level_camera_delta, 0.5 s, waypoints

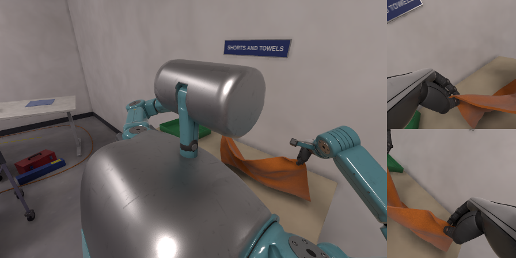R 404 380 537, -6 97 25, 52 -18 83, 0, tips 18 43 122, 19 59 125, 3 56 124. L 159 370 800, 30 95 -6, -72 18 -67, 0, tips 16 -42 123, 25 -54 125, 5 -51 124. Base. Camera 1438, 1 42 91, 100 -2 0

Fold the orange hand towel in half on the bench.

R484454487500500500500t500520490i501481492m501493496 L475460494504502499500t502475488i495518492m500506497 B500500500
